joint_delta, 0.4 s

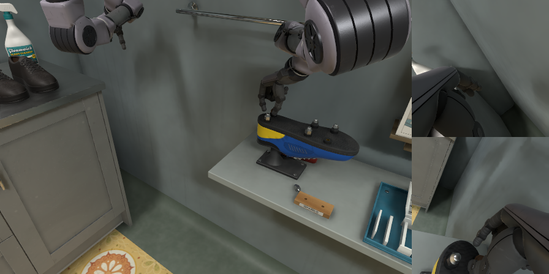R joints -42 27 125 44 -49 -41, 222 -280 951, 0 0 -100, 70 72 0, 11, tips 15 28 124, 22 64 126, 5 43 74, -11 40 66, -27 38 60. L joints 4 2 97 -33 -79 66, 474 382 1038, 10 3 -99, -43 -90 -7, 96, tips 15 12 123, 26 -105 124, 5 -106 125, -16 -106 122, -40 -102 103. Torso joints 679. Base. Camera -521 -309 1320, 80 25 -54, 29 -96 -1

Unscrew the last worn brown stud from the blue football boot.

R492565485541543515498t500502500i499499500m500500500r500500500l500500500 L499501501501500500500 B500500500
